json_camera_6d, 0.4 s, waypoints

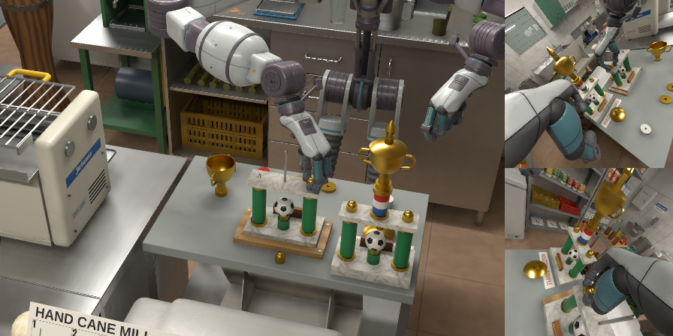R 143 26 1812, -2 81 58, 47 52 -72, 13, tips 19 43 152, 33 76 154, 8 77 154. L 457 -79 1804, 0 81 59, 72 -41 56, 29, tips 24 -24 133, 24 -92 135, 9 -54 93. Base. Camera 1273, 0 -81 -58
{"right": {"position": [0.143, 0.026, 1.812], "rotation": [0.885, -0.260, 0.386, 0.466, 0.521, -0.715], "gripper": 0.013, "thumb": [0.019, 0.043, 0.152], "index": [0.033, 0.076, 0.154], "middle": [0.008, 0.077, 0.154]}, "left": {"position": [0.457, -0.079, 1.804], "rotation": [-0.690, -0.425, 0.586, 0.724, -0.406, 0.558], "gripper": 0.029, "thumb": [0.024, -0.024, 0.133], "index": [0.024, -0.092, 0.135], "middle": [0.009, -0.054, 0.093]}, "base": [0.000, 0.000, 0.000]}

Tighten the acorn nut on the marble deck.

{"right": {"position": [0.143, 0.026, 1.812], "rotation": [0.995, -0.048, 0.090, 0.101, 0.579, -0.809], "gripper": 0.000, "thumb": [0.027, 0.081, 0.134], "index": [0.030, 0.058, 0.147], "middle": [0.007, 0.058, 0.144]}, "left": {"position": [0.457, -0.078, 1.804], "rotation": [-0.690, -0.425, 0.586, 0.724, -0.406, 0.558], "gripper": 0.030, "thumb": [0.024, -0.023, 0.134], "index": [0.024, -0.092, 0.135], "middle": [0.009, -0.055, 0.092]}, "base": [0.000, 0.000, 0.000]}
